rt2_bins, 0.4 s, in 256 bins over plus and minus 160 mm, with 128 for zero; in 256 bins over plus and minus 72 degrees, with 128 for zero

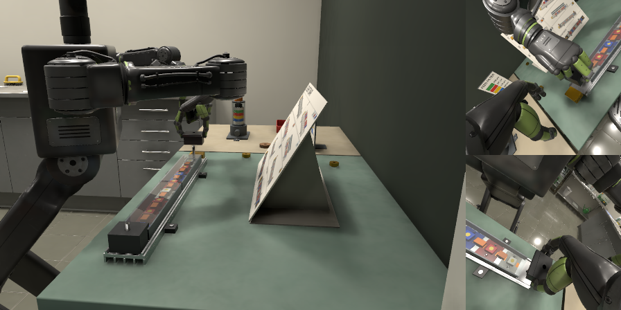R 308 164 107, 1 -1 -100, -94 35 -1, 53, tips 15 12 124, 23 79 125, 6 80 125, -10 42 56, -22 42 51. L 328 296 144, 0 0 -100, -76 65 0, 71, tips 14 -4 124, 24 -90 125, 6 -90 126, -10 -40 66, -21 -39 59. Base. Camera 171 -990 368, 22 94 -28, 97 -22 0

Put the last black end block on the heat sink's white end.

0 126 127 127 128 128 128 155 128 128 128 128 128 128 128 128 128 128 128 128 128 128 128 128 128 128 128 128 128 67 128 128 128 128 128 128 128 128 128 128 128 128 128 128 128 128 128 128
